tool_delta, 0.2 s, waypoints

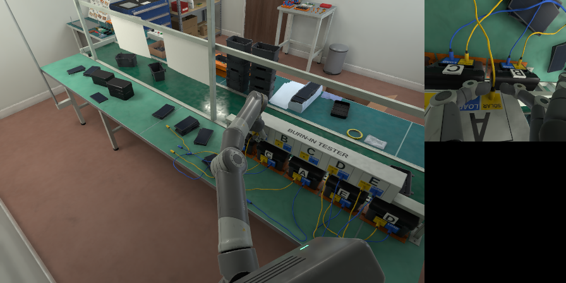R 183 930 1047, 2 97 26, -82 -14 56, 17, tips 0 -21 158, 30 125 156, 0 19 160, -30 123 159. Base. Camera 1868, -2 68 74, 100 3 0

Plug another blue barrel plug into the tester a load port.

R508501496500500500499t500500500i500499500m500500500r500502498 B500500500
